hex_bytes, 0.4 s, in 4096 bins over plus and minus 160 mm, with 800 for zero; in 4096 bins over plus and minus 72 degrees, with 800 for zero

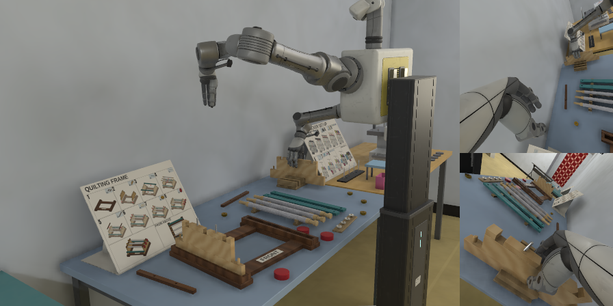R 358 627 2431, 0 100 0, -60 0 -80, 32, tips 15 27 134, 25 74 136, 6 75 135, -11 75 131. L -79 206 1841, 0 100 0, 8 0 -100, 32, tips 15 -27 134, 25 -75 136, 6 -74 135, -12 -75 132. Base. Camera 739, -1 22 98, 100 3 0

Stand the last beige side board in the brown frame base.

7F87F5802800800800C368098377FD8007BD8007FF7C58008017C6800800800800800800800B20800800800800800800800800800800800800800800800
